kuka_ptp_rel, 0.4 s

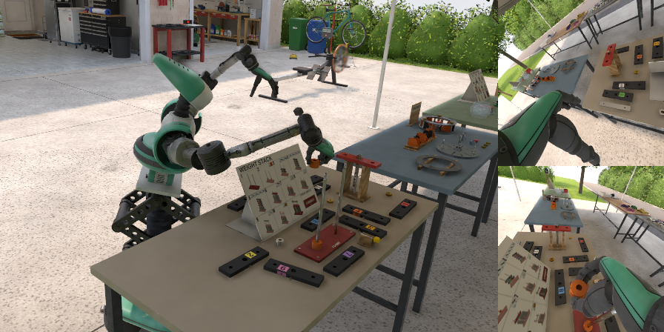R joints 126 66 -90 61 121 -85 -6, 568 -408 324, -12 42 -90, 96 28 0, 29, tips 15 25 124, 23 69 125, 6 69 125, -10 43 56, -22 42 51. L joints 149 60 -89 105 97 -98 46, 457 233 415, 0 0 -100, -100 0 0, 96, tips 15 12 123, 21 -106 124, 4 -106 125, -13 -107 122, -28 -104 102. Torso joints 184. Base. Camera 144 -1925 907, 11 92 -37, 99 -10 5

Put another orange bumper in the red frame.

R: PTP_REL {A1 3.16, A2 -5.91, A3 -3.75, A4 0.72, A5 -20.23, A6 11.53, A7 34.21}
R: GRIP(14.4)
L: PTP_REL {A1 0.00, A2 0.20, A3 0.02, A4 0.19, A5 0.02, A6 0.00, A7 0.01}
